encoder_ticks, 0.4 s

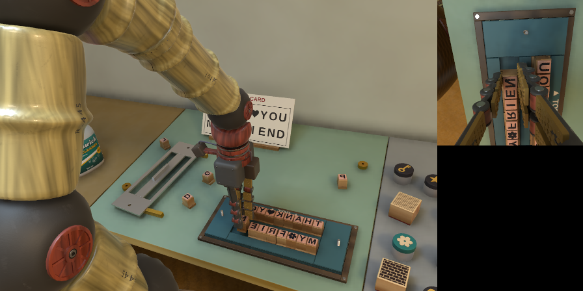R joints 21 -19 36 122 0 40 88, 341 -122 61, 0 0 -100, 94 -33 0, 21. Torso joints 135. Base. Camera -248 -199 675, 81 14 -57, 10 -99 -11
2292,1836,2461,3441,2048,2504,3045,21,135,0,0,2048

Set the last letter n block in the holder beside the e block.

2297,1841,2468,3441,2048,2491,3041,19,135,0,0,2048
